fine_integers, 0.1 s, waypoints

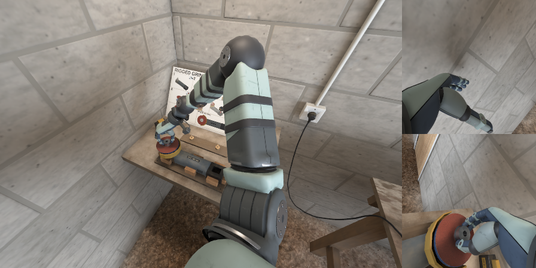R 476 -382 123, 0 0 -100, 79 61 1, 26, tips 11 17 104, 20 54 106, 5 56 106, -8 35 47. L 519 132 254, 5 4 -100, -100 -2 -5, 81, tips 13 11 103, 18 -89 104, 3 -90 105, -10 -90 102. Base. Head -58 45. Camera 99 -71 630, 38 -60 -70, -84 -54 0
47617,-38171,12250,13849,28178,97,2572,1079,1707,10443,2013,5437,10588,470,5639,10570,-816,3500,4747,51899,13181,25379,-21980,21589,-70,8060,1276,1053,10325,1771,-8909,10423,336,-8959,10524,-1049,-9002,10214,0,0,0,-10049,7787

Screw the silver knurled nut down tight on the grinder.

47276,-38135,12149,20802,23596,-47,1080,1628,3249,10136,1872,4564,10369,457,4887,10305,-814,3557,4680,51853,13221,25391,-21974,21598,54,8060,1275,1051,10325,1770,-8910,10423,336,-8960,10523,-1050,-9004,10213,9,-5,-3,-9957,7790
